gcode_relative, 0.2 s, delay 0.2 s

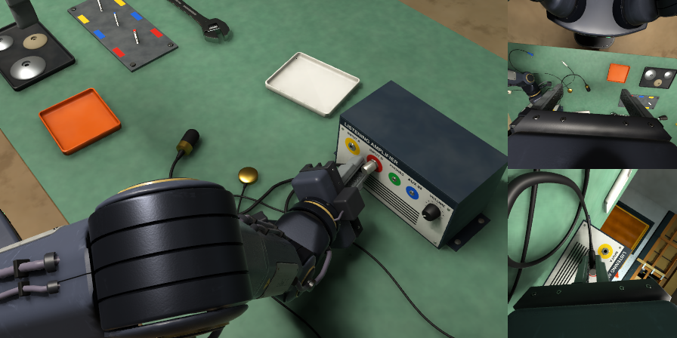R 613 -276 62, 93 29 -23, 1 61 79, 11. L 309 -9 374, 0 0 -100, 0 100 0, 110. Camera 208 -580 690, 36 51 -78, 77 -63 -5

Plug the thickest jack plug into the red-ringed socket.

T1 G91 G1 X-3.8 Y2.5 Z-2.1 A0.0 B0.0 C0.0 S0.0
T2 G91 G1 X0.2 Y-0.5 Z0.0
